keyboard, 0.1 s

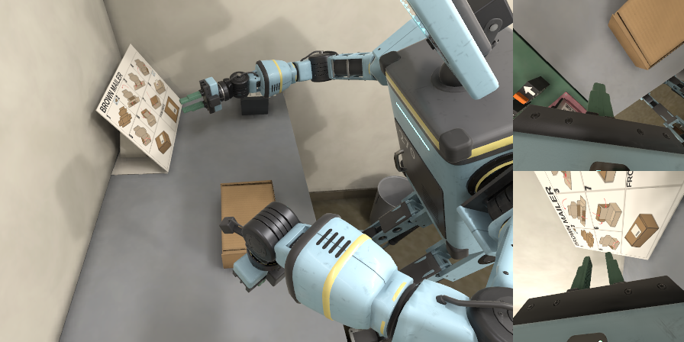R -243 632 921, -88 9 -47, 7 100 5, 26. L 5 635 307, -9 99 10, 75 0 66, 0. Base. Camera 801, 0 72 70, 100 0 0

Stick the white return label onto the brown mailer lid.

R> w1
